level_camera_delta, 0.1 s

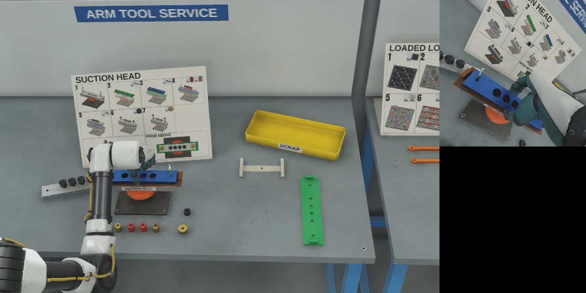R -300 1271 1177, 0 100 1, 5 -1 100, 38, tips 15 20 124, 23 73 125, 7 73 125, -10 40 60, -21 40 54. Base. Camera 1379, -3 70 71, 100 5 0

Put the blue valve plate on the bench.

R500497499500500500485t502528492i498484496m499484495r500501497l500501498 B500500500
